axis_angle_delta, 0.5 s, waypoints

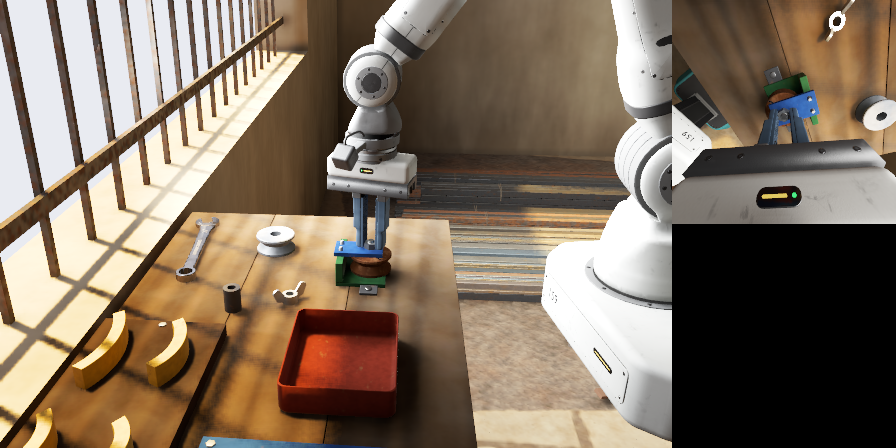R 429 -75 56, 0 0 -100, 90 -43 0, 16. Camera 551 766 456, -8 -91 -41, -100 9 -1

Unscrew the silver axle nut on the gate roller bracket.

position: 0.0 0.0 0.0; rotation: -0.01 0.00 1.00 63.1; gripper: 0.8
